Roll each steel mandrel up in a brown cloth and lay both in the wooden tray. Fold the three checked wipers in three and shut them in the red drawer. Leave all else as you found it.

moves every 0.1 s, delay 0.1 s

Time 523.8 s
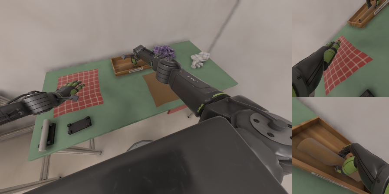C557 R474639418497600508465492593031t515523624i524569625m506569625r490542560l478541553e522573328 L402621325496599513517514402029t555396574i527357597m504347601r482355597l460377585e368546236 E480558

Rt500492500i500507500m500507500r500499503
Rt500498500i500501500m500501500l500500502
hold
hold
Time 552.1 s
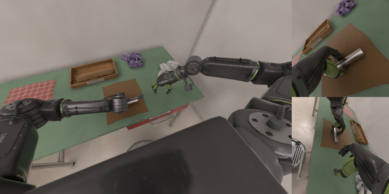C557 R521620334500600500401500514056t515511624i524582625m506582625r490540566l478540560e612556302 L465640326500600500537500407031t515476624i524430625m506430625r490460564l478460557e400576281 E480558

Lt500499500
Ll501500501
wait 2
Ri500501500 Ll500501501
Rt500495501i499507502m500504501r500499505l501499501
Rt500486501i498512502m499512501r499502526l502497513
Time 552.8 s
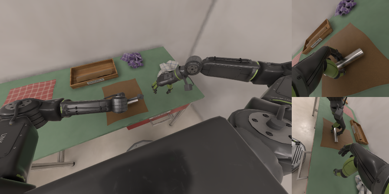C557 R521620334500600500401500514057t515511624i524583625m506582625r490540566l478539560e612556302 L464640326500600500537500407032t515477624i524429625m506429625r490460566l479461559e400576281 E480558

Rt501481499i498518499m498519500r498529550l499509538
Rt501483498i498515497m498519499r497557548l493541546
Rr499557526l491562527
Rr499538504l495552503
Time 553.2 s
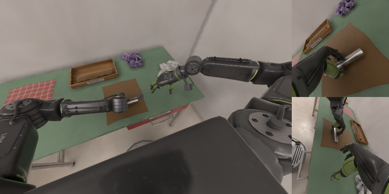C557 R521620334500600500401500514094t515492624i522602625m504601626r488567618l477550600e612556302 L464640326500600500537500407032t515477624i524429625m506429625r490460566l478461560e400576281 E480558

Ri500502500r500517498
Rl501509496
Rt500513501i500486501m500490500r500492499l501494503 L499495499t500506500i500494500m500494500
R498499497500499500500t500516501i500488501m500488500r500489499l500493503 L499487499
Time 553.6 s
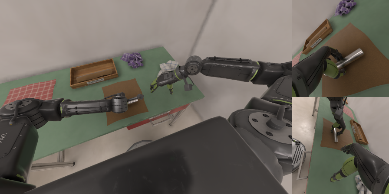C557 R521620334500600500401500514096t515489623i521605625m504606625r487605622l472603603e612556302 L465640326500600500537500407033t515477624i524429625m506429625r490460566l478461560e400576281 E480558

R497500496500498500500t500514501i500488500m500488500r500490499l500491504 L499480499i500496500
R497501495500497500500t499512500i500489500m500488500r500488500l500489503 L499479500e499487504
R497501495500497499500t499513500i500488500m500488500r500487500l500487501 L499482499500502500500
R496501495500497499500t500511500i500489500m500488500r500488500l500490500 L499487498500507500500
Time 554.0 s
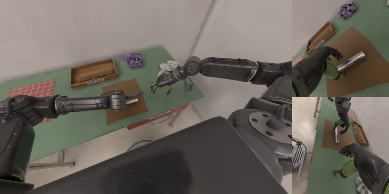C557 R521620333500600500401500511069t515506625i521589626m504591625r487591621l473589609e612557303 L464634326500600500537500407044t515482624i524424625m506423625r490460566l479461560e399572282 E480558

R494500495500497500500t500503500i500496500m500494500r500495500 L498490496500511500500
R494500495500497500500t500502500i500496500m500495500r500495500 L496491495500513500500
R493500494500497500500t500500499i500498500m500499500r500496500 L495492492500514500500
R493501494501497500500t501510498i500494499m500497499 L494493490500514500500
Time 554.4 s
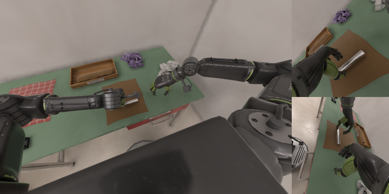C557 R518621332500600500400500506048t515515625i521578626m504579625r487579621l473578609e611558304 L463629324500600500520500402044t515483624i524424625m506423625r490460566l479461560e395568280 E480558

R492501494501497500500t500502500i500498500m500499500 L494493489500514500500
R492501494500497500500t500509499i500494499m500496499 L493494488500515499500e482488485
R491501494500497500500t500497501i500502500m500499500 L492495488500516499500
R491501494500496500500 L491496487500516500500
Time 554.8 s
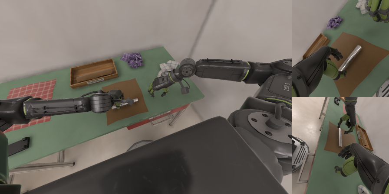C557 R515622329500600500400500501037t515523624i521573625m504576625r487577621l473578609e609559306 L461626320500600500498500400044t515483624i524424625m506423625r490460566l479461560e388563274 E480558

R490501493500496500500t500495501 L491497487500516500500
R490501493500496500500 L492497487500516499500
R490502493500496500500 L492498488500516499500
R491502493500496500500 L493499488500516500500
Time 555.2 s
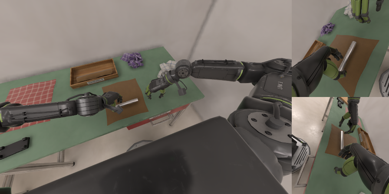C557 R511623327500600500400500495044t515518625i521576625m504576625r487577621l473578609e607560309 L457625315500600500474500403044t515483624i524424625m506423625r490460566l479461560e380560266 E480558

R490502492500496501500 L493499489500516500500e488488484
R490502492500496501500 L493499489501516499500e489486484
R490502493500496500500 L493499489501516499500
R490502493500496500500 L493500489500516500500
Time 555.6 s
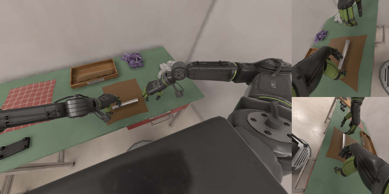C557 R507624324499600500401499489044t515518625i521576625m504576625r487577621l473578609e604562312 L454626311501600501451501413044t515483624i524424625m506423625r490460566l479461560e375555259 E480558

R489502493500496501500 L493500489500516500500
R489502493500496501500 L493500489500515499500
R490502492500496500500 L493500490500514499500
R490502492500497500500 L493500490500514500500
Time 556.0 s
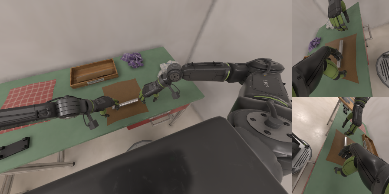C557 R502625322499600500401499483044t515518625i521576625m504576625r487577621l473578609e600564315 L451626306501600501432502427044t515483624i524424625m506423625r490460566l479461560e372549254 E480558

R490502493500497501500 L494500490500514500500e498488495
R491502494500496501500 L494500491500513499500e497494493
R491502493500496500500 L494501491501512499500e497499492
R491502494500497500500 L495501492501512500500e496502492
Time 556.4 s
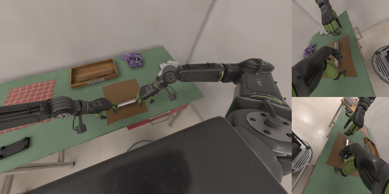C557 R498627319498600499403498478044t515518625i521576625m504576625r487577621l473578609e596567318 L448627303502600501419502442044t515483624i524424625m506423625r490460566l479461560e371545251 E480558

R491502494500498500500 L495501491500511500500e497507492
R492501495500498501500 L495501492500510500500e497505493
R494501495500498501500 L497501493500508500500e498505495
L499500496e500502499
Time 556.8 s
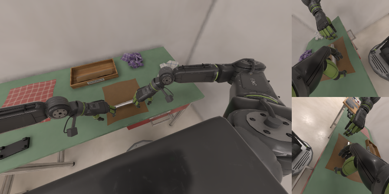C557 R495628317498600499403497474044t515518625i521576625m504576625r487577621l473578609e593568320 L446627300503600501411503455044t515483624i524424625m506423625r490460566l479461560e370547247 E480558

Le500501500
hold
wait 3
R499499499 L501499500
hold
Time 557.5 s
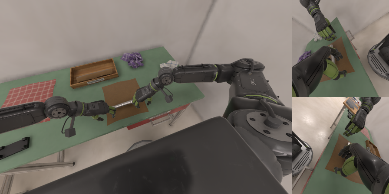C557 R494628317498600499404497474044t515518625i521576625m504576625r487577621l473578609e592568321 L446627299503600501410503457044t515483624i524424625m506423625r490460566l479461560e370547246 E480558

L501499499
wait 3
Lt500502501i500497501m500499501
Lt500510502i499488502m500493502r500502508l501501503
Lt500520501i498482501m499483502r499493535l501501520
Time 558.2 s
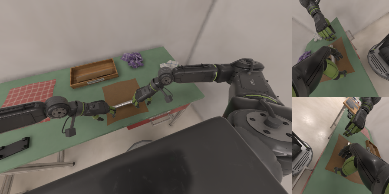C557 R494628317498600499404497474044t515518625i521576625m504576625r487577621l473578609e592568321 L446627299503600501410503457047t515484625i524421626m506422626r490460567l479461560e370547247 E480558

Lt500524498i497477498m498479500r496461553l498482543
Lt500519497i498485498m498480499r498437542l491448542
Li499490497m499487498r499443517l492436519
Lt500504499r501476501l496459500
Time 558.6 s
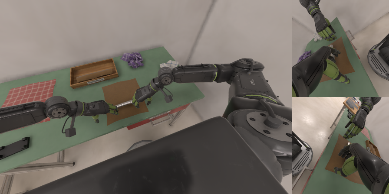C557 R494628317498600499404497474044t515518625i521576625m504576625r487577621l473578609e592568321 L446627299503600501410503457094t515508624i521398625m505400627r487424622l476442605e370547247 E480558

Lr500489498l501485495
Lt500497501i500501500m500503500r500500499l501502501
R500501499 L501500499t500488501i500510500m500512500r500510499l500509504
R500502499 L502502499t500489501m500512500r500511500l500510504
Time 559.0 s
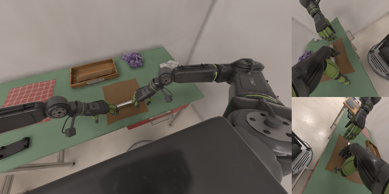C557 R494628317497600499404497474044t515518625i521576625m504576625r487577621l473578609e592568321 L446627299503600501410503457096t515510624i521401626m504396625r488397622l472402606e370547247 E480558

R500502498 L502503499t500488500i500507499m500512500r500511500l500511502
R499503498 L502503500t500489500i500508499m500512500r500512500l500512501
R499503498e497498502 L503503500t500488500i500511500m500512500r500512500l500505500
R499503498 L503503499t500488500i500511500m500512500r500511500l500504500
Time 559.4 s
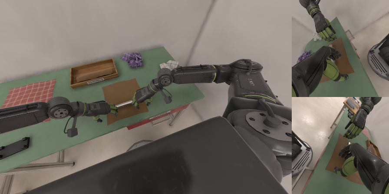C557 R493629316498600499404497474044t515518625i521576625m504576625r487577621l473578609e592569321 L447629299503600501410503457065t515494624i521413625m504414625r488414622l472418609e370548248 E480558

R499503498 L502504499t500498500i500501500m500501500r500504500l501500500
R499505497 L503504499t501490499i500505499m500503499r500504500l500502500
R499504497 L503504500t500497500i500504500m500503500r500502500
R500504498 L503504500t499500500i500501500m500501500
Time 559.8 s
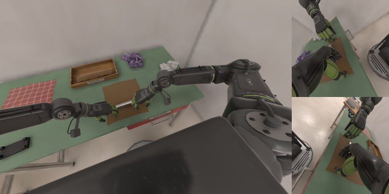C557 R493632316498600499404497474044t515518625i521576625m504576625r487577621l473578609e591569321 L448631299503600501410503457048t516484624i521421625m504420625r488422622l472420609e371549249 E480558

R500504498 L503504499t500490499i500506500m500503500
R499504498 L503504499t500499500i500501500m500501500
R498504498 L503504500t500494500i500504500m500502500
R499504498 L503504500500501500500t500504500i500498500
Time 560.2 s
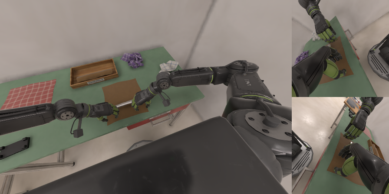C557 R493634315498600499404497474044t515518625i521576625m504576625r487577621l473578609e590571321 L449633300503600501410503457040t515479624i521425625m504423625r488423622l472421609e371550251 E480558

R499503498 L503503499
R499503498 L502503499t500504500
R499503497 L502503499
R500502498 L502502499
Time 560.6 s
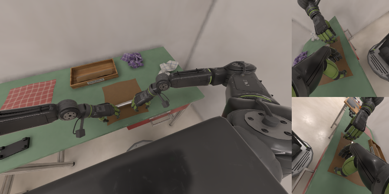C557 R492636315497600499404497474044t515518625i521576625m504576625r487577621l473578609e589572321 L450635300503600501409503458043t515482624i521424625m504424625r488423622l472421609e372551252 E480558

hold
R500500499
hold
hold
R501501499 L500502499
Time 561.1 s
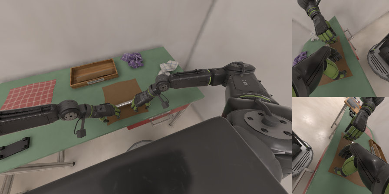C557 R492636314497600499404497474044t515518625i521576625m504576625r487577621l473578609e589572321 L451635300503600501410503458044t515482624i521423625m504424625r488423622l472421609e372552253 E480558

R501503499 L500504499
R500505499 L501506499
R500506499 L501506499
R500507499 L500506499
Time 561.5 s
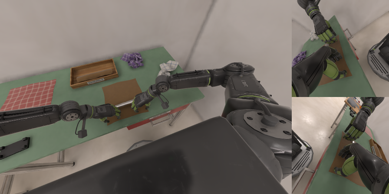C557 R492638314497600499404497474044t515518625i521576625m504576625r487577621l473578609e589573321 L451638300503600501410503458044t515482624i521423625m504424625r488423622l472421609e372553253 E480558

R500507499 L500506499
R500506499 L500506499
R501504499 L500505499
R501502499
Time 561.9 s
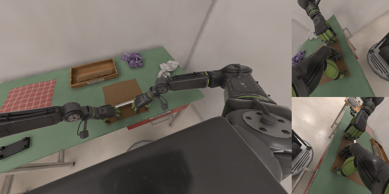C557 R492641314497600499404497474044t515518625i521576625m504576625r487577621l473578609e589574321 L450641300503600501410503458044t515482624i521423625m504424625r488423622l472421609e373554254 E480558

L501500499
Rt500499500
hold
Rt500505500i500496501m500496501r500495500l500496500 Lt500495500i500505500m500505500r500505500l500504500
R499501499i500496500 L501500500
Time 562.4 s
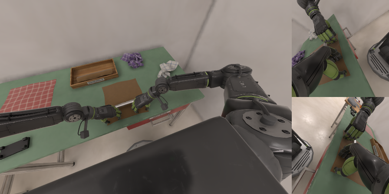C557 R492641315498600499404497474044t515518624i521576625m504576625r487577621l473578609e588575321 L451641300503600501410503458044t515483624i521423625m504424625r488423622l472421609e373555254 E480558

R498501498i500495500m500495500r500495500l500496500 L502500500i500505500m499505500r500505500l500504500
R498501498t500505500i500494500m500494500r500495500l500496500 L503500500t500496500i500505500m499504500r500505500l500505500
R498501498m500494500r500495500l500496500 L504500500i500505500m500504500r500505500
R498501497t500505500i500495500m500495500r500495500l500496500 Lt500496500i500505500m500505500r500505500l500505500
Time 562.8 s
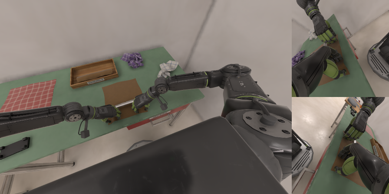C557 R491641315498600499404498474034t515522625i521570625m504570625r487570621l473573609e588575321 L451641300503600501409503458033t515478624i521430625m504430625r488430622l472426609e373555255 E480558

R498501497t500505500i500494500m500494500r500495500l500495500 L503500500t500496500i500505500m500505500r500505500l500505500
R498501497t500505500i500494500m500494500r500495500l500495500 L504500500t500496500i500505500m500505500r500506500l501505500
R497502498t500506500i500494500m500494500r500495500l500495500 Lt500496500i500505500m500505500r500506500l501506500
R497502498t500506500i500494500m500494500r500495500l500495500 L503500499t501496500i500505500m500505500r500506500l500506500
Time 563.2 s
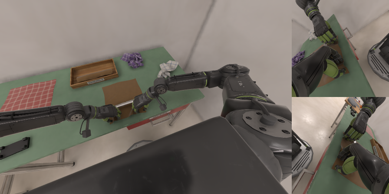C557 R490641314498600499404498474022t515527625i521563626m504563626r487564622l473567609e587575322 L452641301503600501410503458023t514475624i521436625m504436625r488436622l472433609e374555256 E480558

R498501498t500506500i500494500m500494500r500495500l500495500 L503500500t501496500i500505500m500505500r500506500l500505500
R498501498t501506500i500494500m500494500r500495500l500495500 L504500500t501495500i500505500m500505500r500506500l500506500
R498501498t501506500i500493500m500494500r500495500l500494500 L503500500t500495500i500505500m500505500r500506500l500506500
R498502497t501506499i500493499m500494499r500495500l500494500 L503500500t500495500i500505500m500505500r500506500l500506500
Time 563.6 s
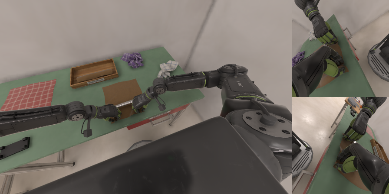C557 R489641314498600499404498474010t514532625i521557626m504556626r487558622l472562609e586576322 L453641301503600501410503458014t515471624i521442626m504442625r488443622l472439609e374556257 E480558

R498502497t500506499i500492498m500494499r500495500l500494500 L503500500t500495500i500506500m500505500r500506500l500506500
R498501497t500505500m500495500r500495500l500494500 L503500499t500495500i500506499m500505500r500505499l500506500
R498501498t500505500r500495500l500494500 L503500499t500495500i500506498m500505500l500505500
Rt501508498i499496499m500498499r500496500 Lt500495500m500505500
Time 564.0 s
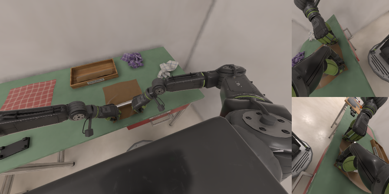C557 R488641313497600499404497474000t514537625i521549625m504549626r487551622l472553610e585576322 L454641302503600501410503458001t515464624i521449626m504449625r488451622l472448610e375556257 E480558

Rt502520493i499490496m500494497 Lt501493500
Rt504529486i498484492m501491495 Lt502487496i500505498m501504498
Rt505530485i498484492 Lt503475490i499512495m501507496
Lt504467484i498518492m501511494
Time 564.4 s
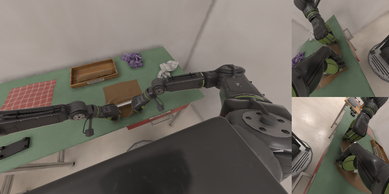C557 R487642313497600499404497474000t513543624i522547625m504546625r487547622l472549610e585576323 L455641302503600501410503458000t514463626i521450625m504451626r488453621l472451610e375556258 E480558

hold
Rt505525488 Lm501510495
R500499498 L500499499
R500497499499500499500 L500497500499500500500
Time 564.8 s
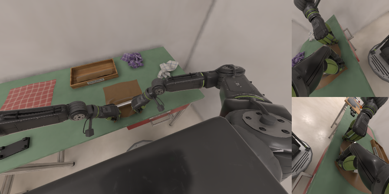C557 R487642313497600499404497474000t514545623i521549625m505546625r487547622l472549610e585576322 L455641302503600501410503458000t514462625i521450625m503452626r488453621l472451610e375556258 E480558

R500495500498500499500t504525487 L500495501
R499493501498500499500 L500493501498500499500
R499493501498500499500 L500493501498500499500e501493503
R499493501 L500493501498500499500e501493503
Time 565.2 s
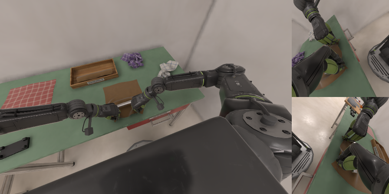C557 R487640313499600497403498474000t514545623i521549625m505546625r487547622l472549610e584576323 L455639302503600499410503458000t514462625i521450625m502453626r488453621l472451610e375555258 E480558

R500493501499500500500 L500494501e501495502
R500494500499500500500 L500495500499500500500
R500497500499500500500 L500496500
Rt502507498i499495498m499501499r500504500l501504500
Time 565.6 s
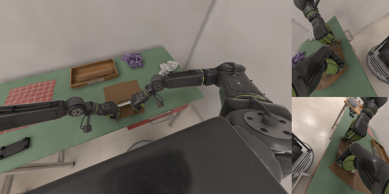C557 R487638314499600495403498474000t514545623i521549625m505546625r487547622l472549610e584575324 L455637303504600497409502458000t514462625i521450625m502453626r488453621l472451610e375553259 E480558

L500499499
Rt502509497i499493497m499500498l500503500
Rt502507496i500494497
Rt501503497i500495498m499500499
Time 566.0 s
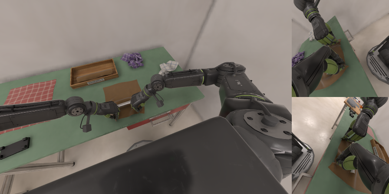C557 R487638314499600494404498474000t514545623i521551626m504549625r487551622l473553610e584575324 L455637303504600496409502458000t514462625i521450625m502453626r488453621l472451610e375553259 E480558

Rt501499499i500498499m499501500
R500499499t500497500i499500500m499503501r500501500l500501500
R498499498502500500500t500489502i501508502m499510502r500509501l498509501
R497500498503500500500t500478502i500520502m498521502r500516501l499519501
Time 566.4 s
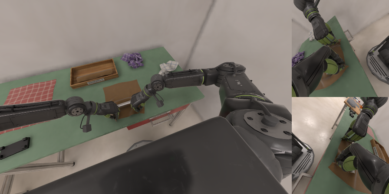C557 R487638314499600494404498474000t514544622i522551626m503550625r487551622l472553610e584575324 L455637303504600496409502458000t514462625i521450625m502453626r488453621l472451610e375553259 E480558

R497500498504500500500t501476501i500525501m500519500r501519500l501521500
R498499498503500500500i499516499m502511499r501512499
R499499498t500493500i499507498m502508499r500509499l501507499
Rt500498500l500503499
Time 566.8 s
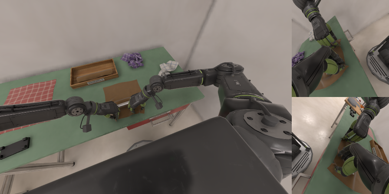C557 R486638314499600499404499474038t514519624i522575627m503571626r488571622l472575610e583575324 L455637303504600496409502458000t514462625i521450625m502453626r488453621l472451610e375553259 E480558

hold
Rt501501501i500499500
Rr500501500
Rt501501500
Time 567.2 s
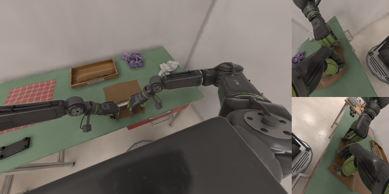C557 R485638314499600499404499474043t514517624i521576626m504576625r487575622l472578609e583575324 L455637303504600496409502458000t514462625i521450625m502453626r488453621l472451610e375553259 E480558

hold
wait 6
R500502499
R500505499
R500506499
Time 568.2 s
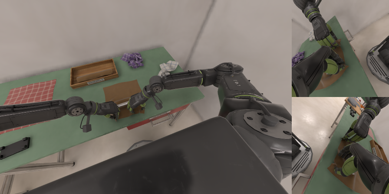C557 R485639314499600499404499474042t515519624i521575626m504576625r487576622l472578609e582575324 L455637303504600496409502458000t514462625i521450625m502453626r488453621l472451610e375553259 E480558

R500506499
R500506499
R501505499
R501503499
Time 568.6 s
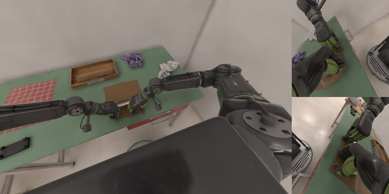C557 R485642314499600499404499474042t515518624i521575626m504576625r487576622l472578609e582577324 L455637303504600496409502458000t514462625i521450625m502453626r488453621l472451610e375553259 E480558

R501502499501500500500
hold
Rt499500500
Rt499504500i499494500m500495500r500495500l500495500
hold
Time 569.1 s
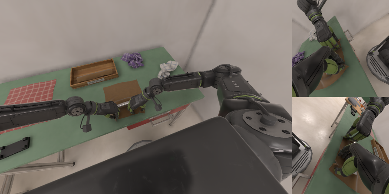C557 R485642314499600500404499474042t515518624i521575626m504576625r487576622l472578609e582577324 L455637303504600496409502458000t514462625i521450625m502453626r488453621l472451610e375553259 E480558

R500502499t500504500i500494500m500495500r500495500l500495500
Rt500504500i500494500m500495500r500495500l500495500
Ri500494500m500495500r500495500l500495500
Rt500504500i500493500m500495500r500495500l501495500
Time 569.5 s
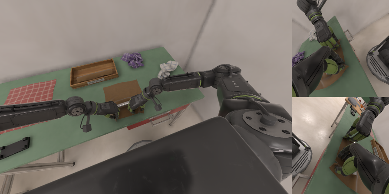C557 R485642314499600500404499474032t515522624i521568626m504569625r487570622l472571609e582577324 L455637303504600496409502458000t514462625i521450625m502453626r488453621l472451610e375553259 E480558

R502502499t500504500i500493499m500495500r500495500l501495500
Rt500504500i500493499m500495500r500495500l500495500
Rt500504500i500494500m500495500r500495500l500495500
Rt500505500i500495500m500495500r500495500l500495500
